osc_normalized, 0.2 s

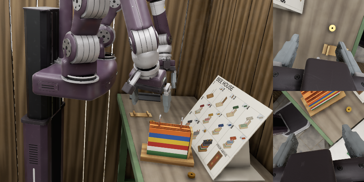R 318 -314 262, 16 43 -89, 94 -33 1, 94. L 372 167 179, 13 -32 -94, -96 -27 -3, 78. Base. Camera 321 -1108 555, -6 95 -31, 99 9 9

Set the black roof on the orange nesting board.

[0.000, 0.000, 0.000, 0.000, 0.000, 0.000, -1.00, 0.008, 0.050, -0.010, 0.002, 0.030, 0.227, -0.67, 0.000, 0.000, 0.000]
